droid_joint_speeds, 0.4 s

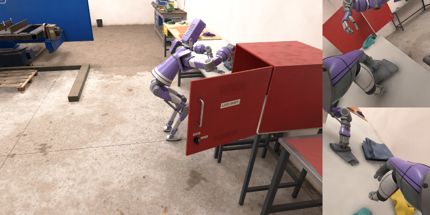R joints 146 73 -86 106 113 -69 -14, 510 -245 993, 6 7 -100, 64 76 9, 42, tips 15 18 125, 21 75 125, 4 75 126, -12 76 122. L joints 96 64 -61 109 121 -61 -57, 464 141 824, 1 -28 -96, -2 96 -28, 50, tips 15 -14 124, 21 -79 125, 4 -79 125, -13 -80 122. Torso joints 261. Base. Camera -488 -2308 1742, 13 86 -50, 99 -15 0

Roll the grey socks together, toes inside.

[0.00, 0.00, 0.00, 0.00, 0.00, 0.00, 0.00, 0.56, 0.000, 0.000, 0.000, 0.000, 0.000, 0.000, 0.000, 0.000, 0.000, 0.000, 0.000, 0.000, -0.02, -0.01, 0.01, -0.02, 0.03, 0.02, -0.04, 0.58, 0.001, -0.020, -0.001, -0.001, 0.011, -0.001, 0.000, 0.005, 0.000, 0.000, 0.014, 0.000, 0.000, 0.000, 0.000, 0.000]
